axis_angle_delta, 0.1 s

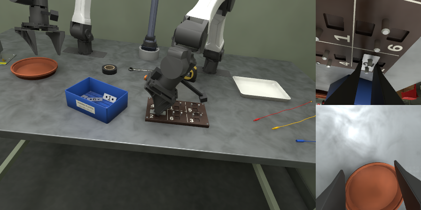R 345 -308 910, 32 6 -94, 80 -54 24, 75. L 462 103 822, 4 -50 -86, 100 8 0, 19. Camera 1008 119 1228, -82 -3 -58, -12 99 11

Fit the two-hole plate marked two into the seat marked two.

right position: 0.0 0.0 0.0
left rotation: -0.91 0.20 0.35 0.1; gripper: 3.4
